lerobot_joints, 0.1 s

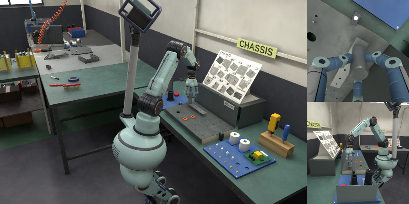R joints -31 30 90 -6 53 33, 449 275 121, -1 0 -100, 100 1 -1, 24, tips 0 -19 145, 18 12 146, -16 10 145. Torso joints 251. Base. Camera -599 -1187 961, 40 80 -45, 90 -44 0
{"j1.pos": -30.8, "j2.pos": 29.6, "j3.pos": 90.3, "j4.pos": -5.6, "j5.pos": 52.7, "j6.pos": 33.3, "grip.pos": 17, "thumb_x.pos": 0.0, "thumb_y.pos": -18.9, "thumb_z.pos": 144.5, "index_x.pos": 18.2, "index_y.pos": 11.8, "index_z.pos": 145.5, "middle_x.pos": -16.2, "middle_y.pos": 9.9, "middle_z.pos": 145.0, "t1.pos": 250.5, "forward.pos": 0.0, "left.pos": 0.0, "turn_left.pos": 0.0}

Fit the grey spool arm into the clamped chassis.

{"j1.pos": -30.9, "j2.pos": 29.6, "j3.pos": 90.4, "j4.pos": -5.7, "j5.pos": 52.6, "j6.pos": 33.4, "grip.pos": 25, "thumb_x.pos": 0.0, "thumb_y.pos": 17.2, "thumb_z.pos": 118.5, "index_x.pos": -25.0, "index_y.pos": -17.1, "index_z.pos": 99.5, "middle_x.pos": 26.7, "middle_y.pos": -13.2, "middle_z.pos": 102.0, "t1.pos": 250.6, "forward.pos": -0.1, "left.pos": 0.0, "turn_left.pos": 0.0}
